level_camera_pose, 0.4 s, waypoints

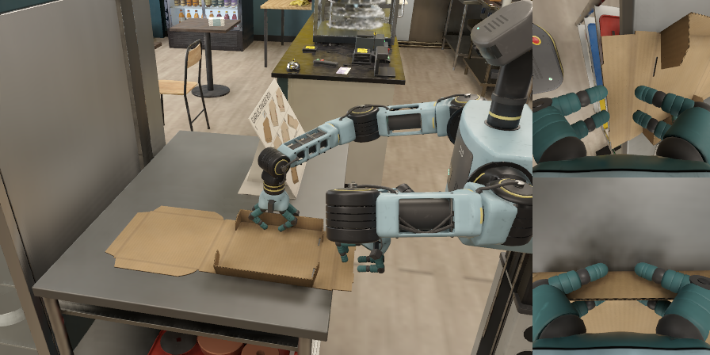R 22 774 1105, 1 100 5, 98 0 -21, 29, tips 19 -22 109, 19 23 110, -19 23 109, -19 -23 109. L 206 744 909, -48 87 10, -85 -49 19, 29, tips 19 22 109, 19 -23 109, -19 -23 109, -19 23 109. Base. Camera 771, 0 48 88, 100 0 0
R505694526501600505598500479029t500500500i500500500m500500500r500500500 L552686477452587510415451519029t500500500i500500500m500500500r500500500 B500500500

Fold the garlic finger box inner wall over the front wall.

R505696526502600507598500479030i500500499m500511507r500489506 L552689477451587511415450519028t500500501m500500501r500500501
